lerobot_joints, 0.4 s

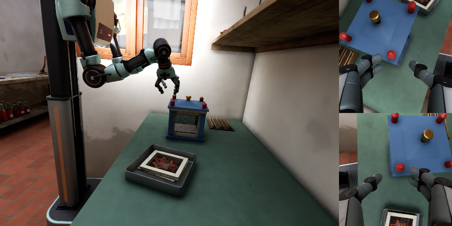R joints 8 -6 113 24 -107 17, 477 -103 285, 19 48 -86, 98 -16 13, 51, tips 0 -35 146, 12 33 147, -12 33 147. L joints 9 2 110 33 -102 23, 498 129 282, 23 -50 -83, -97 -22 -13, 51, tips 0 35 146, 12 -33 147, -12 -34 147. Torso joints 872. Base. Camera 441 -1026 437, 5 96 -28, 100 -3 7
{"right_j1.pos": 7.8, "right_j2.pos": -5.7, "right_j3.pos": 113.2, "right_j4.pos": 24.1, "right_j5.pos": -106.8, "right_j6.pos": 17.5, "right_grip.pos": 41, "right_thumb_x.pos": 0.0, "right_thumb_y.pos": -35.0, "right_thumb_z.pos": 146.0, "right_index_x.pos": 11.5, "right_index_y.pos": 33.3, "right_index_z.pos": 146.9, "right_middle_x.pos": -11.5, "right_middle_y.pos": 33.1, "right_middle_z.pos": 146.9, "left_j1.pos": 9.4, "left_j2.pos": 1.9, "left_j3.pos": 110.1, "left_j4.pos": 32.6, "left_j5.pos": -101.7, "left_j6.pos": 22.6, "left_grip.pos": 41, "left_thumb_x.pos": 0.0, "left_thumb_y.pos": 35.0, "left_thumb_z.pos": 145.6, "left_index_x.pos": 11.5, "left_index_y.pos": -33.0, "left_index_z.pos": 147.0, "left_middle_x.pos": -11.5, "left_middle_y.pos": -33.6, "left_middle_z.pos": 146.9, "t1.pos": 872.1, "forward.pos": 0.0, "left.pos": 0.0, "turn_left.pos": 0.0}

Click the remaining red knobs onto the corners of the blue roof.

{"right_j1.pos": 4.4, "right_j2.pos": -2.5, "right_j3.pos": 120.4, "right_j4.pos": 27.3, "right_j5.pos": -106.0, "right_j6.pos": 18.1, "right_grip.pos": 79, "right_thumb_x.pos": 0.0, "right_thumb_y.pos": -58.6, "right_thumb_z.pos": 146.1, "right_index_x.pos": 11.5, "right_index_y.pos": 58.4, "right_index_z.pos": 147.0, "right_middle_x.pos": -11.5, "right_middle_y.pos": 57.7, "right_middle_z.pos": 146.9, "left_j1.pos": 5.9, "left_j2.pos": 6.3, "left_j3.pos": 116.6, "left_j4.pos": 36.9, "left_j5.pos": -99.7, "left_j6.pos": 23.5, "left_grip.pos": 79, "left_thumb_x.pos": 0.0, "left_thumb_y.pos": 58.6, "left_thumb_z.pos": 145.7, "left_index_x.pos": 11.5, "left_index_y.pos": -57.6, "left_index_z.pos": 147.0, "left_middle_x.pos": -11.5, "left_middle_y.pos": -57.7, "left_middle_z.pos": 146.9, "t1.pos": 872.0, "forward.pos": 0.0, "left.pos": 0.0, "turn_left.pos": 0.0}
